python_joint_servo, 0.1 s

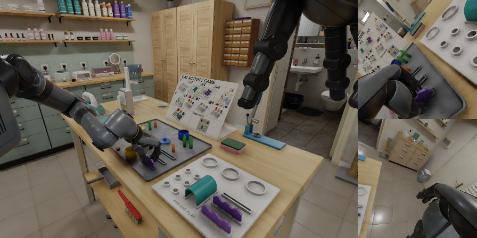R joints 89 67 -54 84 -102 85 -144, 649 -169 1264, 0 -1 -100, 100 0 0, 96, tips 17 -13 122, 29 106 123, 6 107 125, -18 107 121. L joints 7 58 -42 133 8 -101 86, 450 279 897, -12 16 -98, -82 -57 1, 21, tips 16 -28 124, 25 -66 125, 6 -65 125, -13 -40 66. Torso joints 700. Camera 493 -353 1319, 11 92 -38, 99 -12 -1
right.servo_j([1.561, 1.175, -0.946, 1.461, -1.789, 1.479, -2.517])
right.gripper.move(0.096)
right.move_thumb(0.017, -0.013, 0.122)
right.move_index(0.029, 0.106, 0.123)
right.move_middle(0.006, 0.107, 0.125)
right.move_ring(-0.018, 0.107, 0.121)
left.servo_j([0.120, 1.013, -0.728, 2.317, 0.131, -1.762, 1.494])
left.gripper.move(0.021)
left.move_thumb(0.016, -0.028, 0.124)
left.move_index(0.025, -0.066, 0.125)
left.move_middle(0.006, -0.065, 0.125)
left.move_ring(-0.013, -0.040, 0.066)
torso.move(0.700)

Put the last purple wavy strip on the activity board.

left.servo_j([0.119, 1.013, -0.727, 2.318, 0.132, -1.762, 1.494])
left.gripper.move(0.012)
left.move_thumb(0.017, -0.034, 0.124)
left.move_index(0.024, -0.061, 0.125)
left.move_middle(0.006, -0.060, 0.125)
left.move_ring(-0.013, -0.041, 0.066)
